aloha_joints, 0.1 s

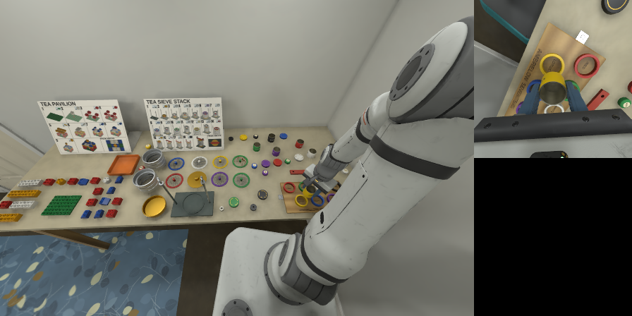R joints 19 15 141 -1 24 26, 365 -109 107, 0 -1 -100, 71 71 0, 42. Torso joints 485. Base. Head 8 51. Camera -1 161 731, 62 9 -78, 14 -99 0
[0.340, 0.255, 2.469, -0.010, 0.412, 0.457, 0.39, 0.485, 0.000, 0.000, 0.000, 0.144, 0.893]

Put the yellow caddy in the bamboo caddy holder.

[0.321, 0.232, 2.513, -0.003, 0.397, 0.469, 0.29, 0.485, 0.000, 0.000, 0.000, 0.144, 0.893]
